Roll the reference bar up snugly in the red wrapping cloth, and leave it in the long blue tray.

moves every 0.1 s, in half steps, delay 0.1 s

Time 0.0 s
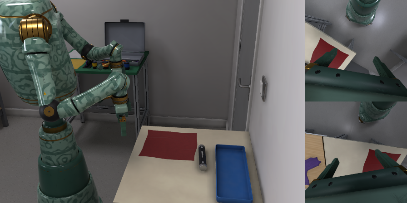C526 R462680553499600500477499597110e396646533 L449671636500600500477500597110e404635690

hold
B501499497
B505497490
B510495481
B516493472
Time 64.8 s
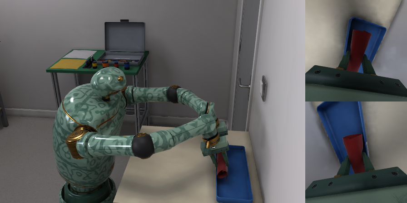C526 R572720535536593495408537513035e489667501 L576719564536593494592464486035e524676633

R540536493 L541538498
R536528495 L537530499
R529520496 L530524500
R521516497 L523518501
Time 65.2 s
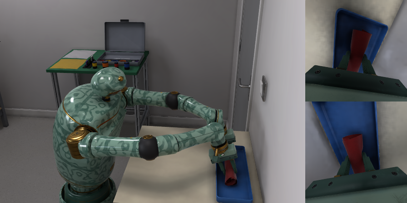C526 R581728534536593495408537513035e493674508 L585727563536593494592464486035e522682626

R513508499 L513510502
hold
R503502500
hold
R501502501500502500517 L503506506501500499517
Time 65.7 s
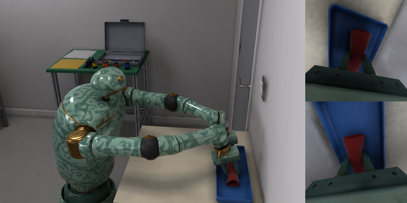C526 R583729534537593495408537513035e495676511 L587728562536593494592463486035e521683622

hold
hold
hold
R498498504 L500498500
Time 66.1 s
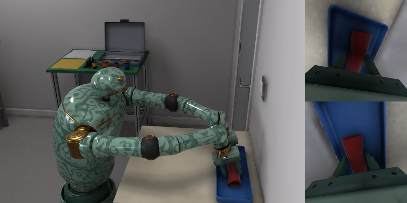C526 R583729533537593494408537514052e495676511 L587729563537593494592463486052e521683622

R493482507 L494482503
R484462506 L484462503
R472444501 L473444509
R459436497 L462434515
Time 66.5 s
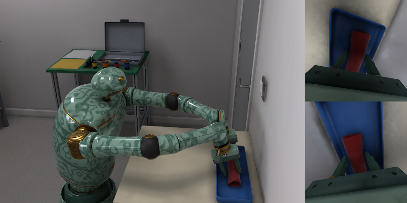C526 R582726534537593494408537514052e494674510 L586725563537593494592463486052e522682624

R445434490 L452434527
R433436483 L443436538
R426440475 L438440545
R426444475e448454442 L437442546e501454567
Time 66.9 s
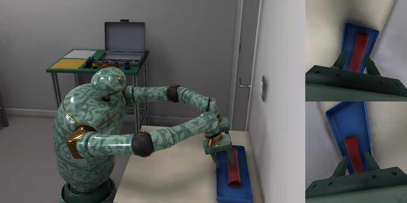C526 R571713532537593494408538514052e487664499 L576712568538593494591462486052e525675636

R433450477 L443448541e496454558
R444458483 L453458535
R467476490 L471476521
R487490495
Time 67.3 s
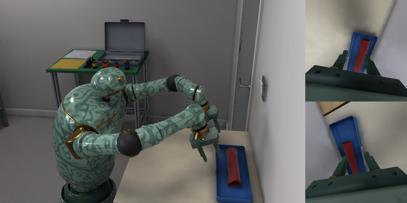C526 R557702527538592494409538514052e477657489 L565701577538592494591462486052e524666649

hold
hold
hold
hold
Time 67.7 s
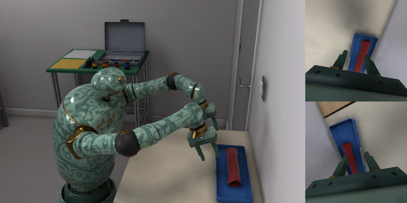C526 R556701526537593494408537514052e476656488 L563700578537593494592463486052e524665650

R499500501
hold
hold
hold
hold
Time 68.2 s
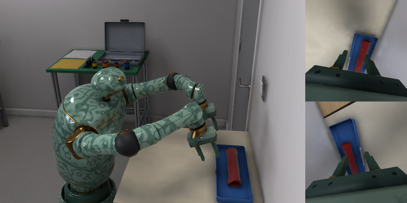C526 R556701527537593494408537514052e476656488 L563700578537593494592463486052e524665650

hold
hold
hold
hold
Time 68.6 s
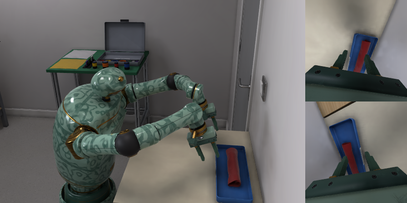C526 R556701527537593494408537514052e476656488 L563700578537593494592463486052e524665650

done
